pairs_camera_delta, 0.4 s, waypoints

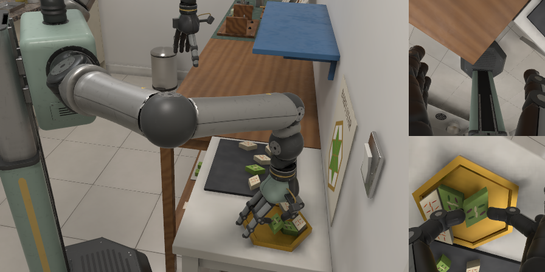R 180 216 986, -1 86 51, -96 14 -25, 25, tips 0 -23 129, 23 89 139, 0 20 131, -23 89 140. L -57 -285 1373, -2 85 52, 37 49 -79, 126, tips 0 76 145, 23 -74 147, 0 -74 147, -23 -74 147. Base. Camera 741, 2 -86 -52

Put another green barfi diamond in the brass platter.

R: position x=+0 y=+14 z=+10 grip=-15 thumb thumb_x=+0 thumb_y=+3 thumb_z=-1 index index_x=+0 index_y=+0 index_z=+0 middle middle_x=+0 middle_y=-4 middle_z=-2 ring ring_x=+0 ring_y=+0 ring_z=+0 | L: position x=+0 y=+0 z=+0 rotation rx=+0.0 ry=+0.0 rz=+0.0 | base forward=+0 left=+0 turn_left=+0.0
